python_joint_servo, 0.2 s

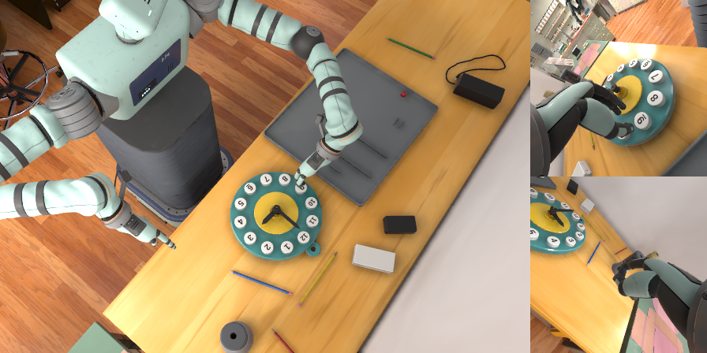R joints 130 121 -110 142 -125 71 -149, 415 -330 210, 1 0 -100, 100 5 1, 0, tips 28 65 80, 24 92 102, 4 34 54. L joints 84 40 -55 68 132 -89 -33, 593 63 108, 1 -1 -100, 16 99 0, 24, tips 13 -21 105, 20 -58 105, 6 -57 105. Torso joints 157. Base. Camera 778 -375 1198, -23 31 -92, 79 61 1
right.servo_j([2.275, 2.103, -1.922, 2.484, -2.176, 1.242, -2.608])
right.gripper.move(0.000)
right.move_thumb(0.028, 0.065, 0.080)
right.move_index(0.024, 0.092, 0.102)
right.move_middle(0.004, 0.034, 0.054)
left.servo_j([1.459, 0.698, -0.965, 1.194, 2.312, -1.553, -0.582])
left.gripper.move(0.024)
left.move_thumb(0.013, -0.021, 0.105)
left.move_index(0.020, -0.058, 0.105)
left.move_middle(0.006, -0.057, 0.105)
torso.move(0.157)
base.move(0.000, 0.000, 0.000)

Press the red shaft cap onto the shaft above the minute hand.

right.servo_j([2.333, 2.256, -1.841, 2.436, -2.189, 1.492, -2.756])
right.move_thumb(0.027, 0.066, 0.079)
right.move_index(0.024, 0.091, 0.102)
left.servo_j([1.377, 0.881, -0.944, 1.327, 2.238, -1.418, -0.461])
left.move_thumb(0.012, -0.021, 0.105)
